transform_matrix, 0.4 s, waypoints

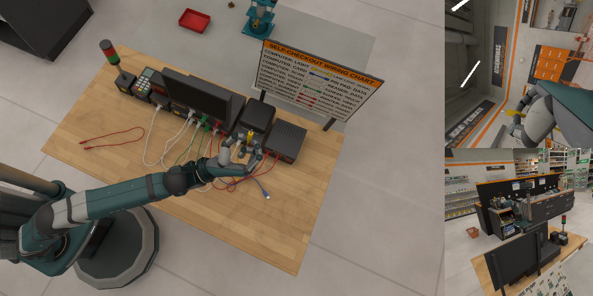R 629 516 1505, 12 83 54, 99 -13 -1, 1, tips 18 33 107, 19 54 110, 7 45 63. Base. Camera 673 266 2088, -15 31 -94, 90 43 0
matrix: -0.069 0.991 0.116 0.629 -0.539 -0.135 0.832 0.516 0.840 -0.005 0.543 1.505; gripper: 0.001; thumb: 0.018 0.033 0.107; index: 0.019 0.054 0.110; middle: 0.007 0.045 0.063
base: 0.000 0.000 0.000

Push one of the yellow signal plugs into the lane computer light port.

matrix: -0.076 0.991 0.111 0.630 -0.571 -0.134 0.810 0.507 0.818 -0.002 0.576 1.572; gripper: 0.000; thumb: 0.020 0.051 0.096; index: 0.023 0.034 0.095; middle: 0.007 0.045 0.062
